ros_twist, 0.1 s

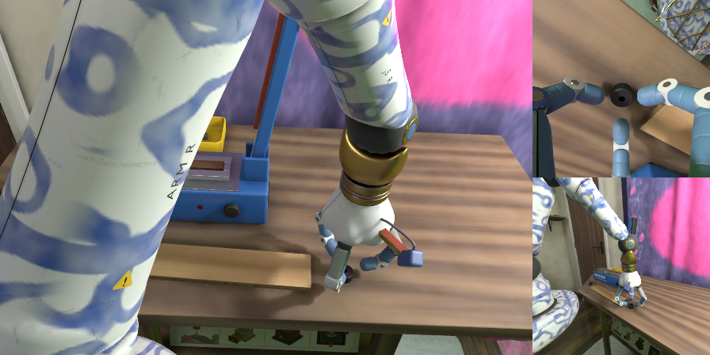R 387 -216 19, 1 0 -100, -21 98 0, 37, tips 0 -27 133, 22 13 132, -23 13 132. Base. Camera -34 -162 527, 75 12 -65, 18 -98 3

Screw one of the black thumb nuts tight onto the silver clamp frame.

twist: {linear: {x: 0.007, y: 0.000, z: -0.048}, angular: {x: 0.00, y: 0.00, z: 0.00}}
gripper: {position: 0.037}
thumb: {thumb_x: 0.000, thumb_y: 0.000, thumb_z: 0.000}
index: {index_x: 0.000, index_y: 0.000, index_z: 0.000}
middle: {middle_x: 0.000, middle_y: 0.000, middle_z: 0.000}
cmd_vel: {linear: {x: 0.000, y: 0.000}, angular: {z: 0.00}}
